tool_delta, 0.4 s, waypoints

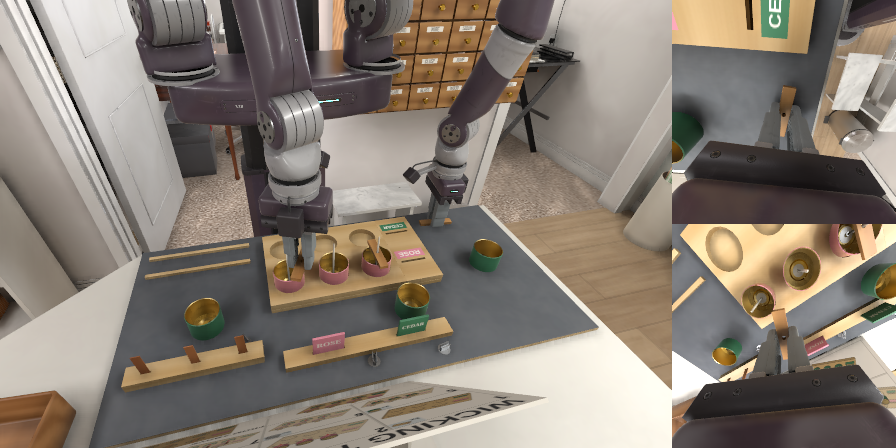R -50 381 396, 1 100 -1, 99 -1 -16, 15. L 243 489 647, 0 100 0, -13 0 99, 15. Base. Camera 513, 1 62 79, 100 -1 0

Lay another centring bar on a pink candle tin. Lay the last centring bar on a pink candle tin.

R517460496501501456485 L501500500500501501485 B500500500
